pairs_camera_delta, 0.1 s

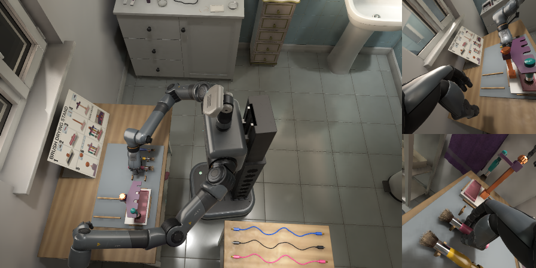R -342 189 1644, 1 45 89, -4 89 -45, 19, tips 17 27 124, 25 62 125, 6 63 125, -13 40 67. L -469 434 1261, 2 44 90, 53 76 -38, 46, tips 17 -15 124, 26 -78 125, 6 -78 125, -13 -40 66. Base. Camera 1597, -1 -44 -90

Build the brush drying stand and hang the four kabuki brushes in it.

R: position x=+0 y=-2 z=-3 grip=-16 thumb thumb_x=+1 thumb_y=+7 thumb_z=-2 index index_x=+0 index_y=-2 index_z=-1 middle middle_x=+0 middle_y=-4 middle_z=-2 ring ring_x=+0 ring_y=+0 ring_z=-1 | L: position x=+0 y=+0 z=+0 grip=+1 thumb thumb_x=+0 thumb_y=+0 thumb_z=+0 index index_x=+0 index_y=+1 index_z=+0 middle middle_x=+0 middle_y=+1 middle_z=+0 ring ring_x=+0 ring_y=+0 ring_z=-1 | base forward=+0 left=+0 turn_left=+0.0
